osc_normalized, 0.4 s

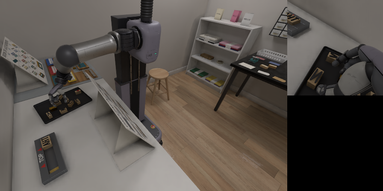R -46 -541 860, 47 2 -88, 5 -100 0, 29, tips 13 11 104, 12 67 105, 5 37 63, -9 34 55. Base. Camera 705 -529 1416, -60 49 -63, 61 79 4

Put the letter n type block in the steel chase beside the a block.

[0.124, -0.001, -0.171, 0.000, 0.000, 0.000, 0.28, 0.000, 0.000, 0.000, 0.000, 0.000, 0.000, 0.000, 0.000, 0.000, 0.000, 0.000, 0.000, 0.000, 0.000, 0.000]
